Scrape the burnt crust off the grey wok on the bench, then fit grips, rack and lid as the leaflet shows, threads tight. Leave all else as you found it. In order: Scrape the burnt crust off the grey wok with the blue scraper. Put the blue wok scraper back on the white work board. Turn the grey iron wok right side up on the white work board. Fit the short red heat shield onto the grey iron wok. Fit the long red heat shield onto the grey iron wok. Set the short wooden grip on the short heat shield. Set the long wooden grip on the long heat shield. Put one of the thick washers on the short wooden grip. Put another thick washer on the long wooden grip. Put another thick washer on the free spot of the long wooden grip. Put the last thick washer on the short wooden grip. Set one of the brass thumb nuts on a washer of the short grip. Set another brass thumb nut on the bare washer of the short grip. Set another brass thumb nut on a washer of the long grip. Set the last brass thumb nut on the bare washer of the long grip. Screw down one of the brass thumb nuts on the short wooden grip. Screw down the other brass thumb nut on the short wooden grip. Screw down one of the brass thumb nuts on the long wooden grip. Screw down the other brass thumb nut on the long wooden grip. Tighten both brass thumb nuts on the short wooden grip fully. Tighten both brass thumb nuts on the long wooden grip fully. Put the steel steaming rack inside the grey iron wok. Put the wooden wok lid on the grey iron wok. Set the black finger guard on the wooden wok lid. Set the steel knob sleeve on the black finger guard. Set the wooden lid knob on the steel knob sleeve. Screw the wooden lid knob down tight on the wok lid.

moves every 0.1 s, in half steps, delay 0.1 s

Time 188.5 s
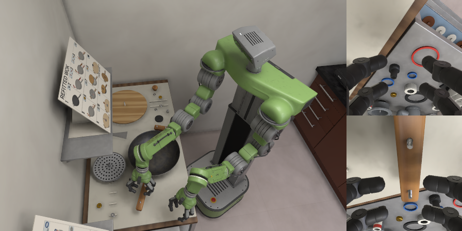C551 R459801374490594467597503477038t518473631i518527631m482527630r482474630e515758452 L506793342470592475564500423039t518527647i518472647m482473646r482527647e579775394

R490492601524502503500t500501499i500496499m500496499r500504499
R490494598523502505500t500504498i500491497m500491497r500509497
R493496581519502504500t500500501i500501500m500500501r500499500
R493496557514502502500t500499501
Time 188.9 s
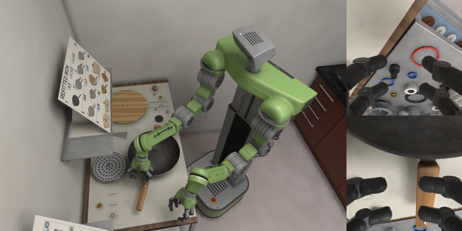C551 R457800391487597480597508477028t518476629i518521629m482521629r482480629e517759457 L506792342470592475564500423039t518527647i518472647m482473646r482527647e579775394

R497498535510500501500m500505502r500495502
R499498518i500502501
R502500507503500500500
hold
